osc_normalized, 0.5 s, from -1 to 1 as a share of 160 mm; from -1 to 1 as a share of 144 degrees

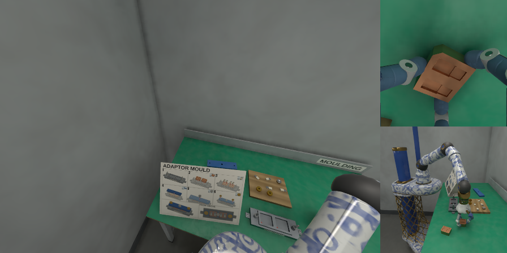R 500 -319 22, 0 1 -100, -100 -6 -1, 51, tips 0 -28 144, 32 15 146, -33 15 146. Base. Camera 16 191 813, 68 37 -63, 48 -88 0

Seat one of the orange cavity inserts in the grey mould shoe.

[-0.005, 0.337, 0.293, -0.002, -0.002, 0.222, 0.49, 0.000, 0.000, 0.000, -0.007, 0.008, -0.006, 0.008, 0.004, -0.006, 0.000, 0.000, 0.000]
